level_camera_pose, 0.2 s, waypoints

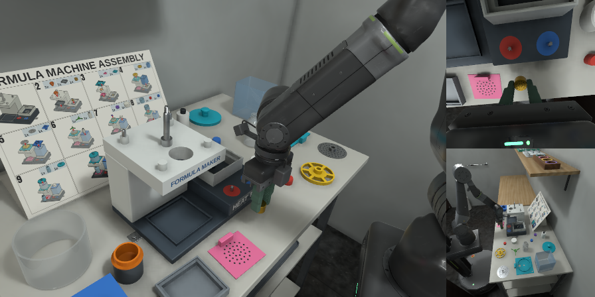R 126 456 506, 0 100 0, 68 0 74, 26. Base. Camera 516, 5 54 84, 100 -9 0
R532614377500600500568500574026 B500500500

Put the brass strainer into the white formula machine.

R532604385500600501567500574016 B500499500
